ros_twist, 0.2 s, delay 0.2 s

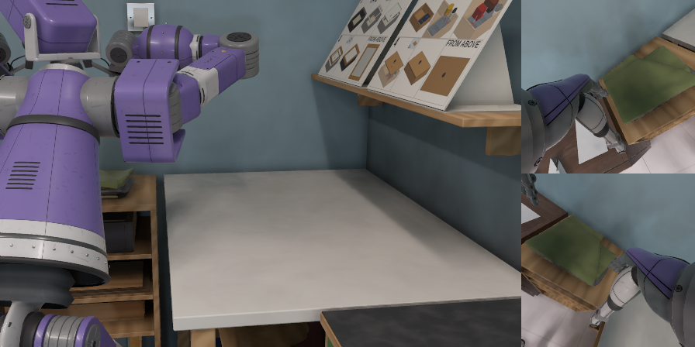R 442 -1 208, -15 2 -99, 96 24 -14, 96, tips 15 -12 123, 21 106 124, 4 106 126, -12 107 122. L 429 261 206, -13 -3 -99, -97 -18 13, 96, tips 15 12 123, 21 -101 126, 4 -106 126, -13 -107 122. Base. Camera -1175 -477 463, 97 6 -22, 6 -100 1

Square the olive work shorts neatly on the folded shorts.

right_twist: {linear: {x: 0.000, y: 0.001, z: 0.002}, angular: {x: 0.00, y: 0.00, z: 0.00}}
right_gripper: {position: 0.096}
right_thumb: {thumb_x: 0.000, thumb_y: 0.000, thumb_z: 0.000}
right_index: {index_x: 0.000, index_y: 0.000, index_z: 0.000}
right_middle: {middle_x: 0.000, middle_y: 0.000, middle_z: 0.000}
right_ring: {ring_x: 0.000, ring_y: 0.000, ring_z: 0.000}
left_twist: {linear: {x: 0.000, y: 0.000, z: 0.000}, angular: {x: 0.00, y: 0.00, z: 0.00}}
left_gripper: {position: 0.096}
left_thumb: {thumb_x: 0.000, thumb_y: 0.000, thumb_z: 0.000}
left_index: {index_x: 0.000, index_y: 0.000, index_z: 0.000}
left_middle: {middle_x: 0.000, middle_y: 0.000, middle_z: 0.000}
left_ring: {ring_x: 0.000, ring_y: 0.000, ring_z: 0.000}
cmd_vel: {linear: {x: 0.000, y: 0.000}, angular: {z: 0.00}}
